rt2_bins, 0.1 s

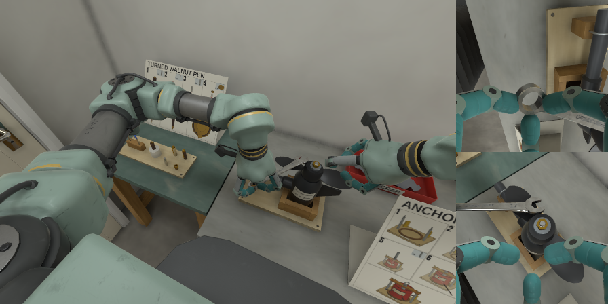R 487 -79 297, 35 50 -79, 48 -82 -31, 28, tips 0 -22 132, 19 10 133, -19 11 133. L 395 84 223, 8 -15 -98, 89 46 0, 16, tips 0 20 132, 17 -10 133, -6 -5 127. Base. Head 25 48. Camera 99 32 689, 60 28 -75, 42 -91 0

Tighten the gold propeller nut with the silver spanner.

0 128 128 128 128 128 128 205 128 128 128 128 128 128 128 128 128 125 130 130 128 128 128 252 128 127 127 126 130 126 130 129 127 128 128 128 128 128
